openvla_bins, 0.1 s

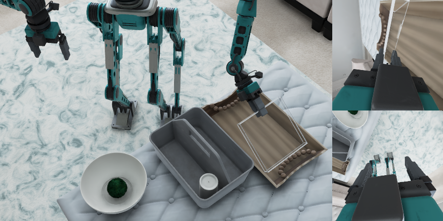R -382 -191 1335, 5 60 80, -98 -10 14, 94. L 376 9 1573, 50 86 4, -29 12 95, 24. Camera 1430, -5 -60 -80

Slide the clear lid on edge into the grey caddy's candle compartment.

128 128 128 128 128 128 255 126 124 125 131 126 129 0
